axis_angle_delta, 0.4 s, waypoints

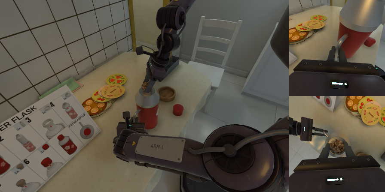R 524 -71 271, 38 12 -92, 32 -95 0, 46. L 569 16 127, 13 -87 -47, -99 -14 0, 11. Base. Camera 415 413 689, 17 -70 -70, -98 -20 -4

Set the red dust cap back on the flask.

right position: 0.0 0.0 0.2; rotation: 0.54 0.80 0.25 0.1; gripper: 8.2
left position: 0.0 0.0 0.0; rotation: -0.19 -0.06 0.98 0.2; gripper: 0.0
base: 0.0 0.0 0.0
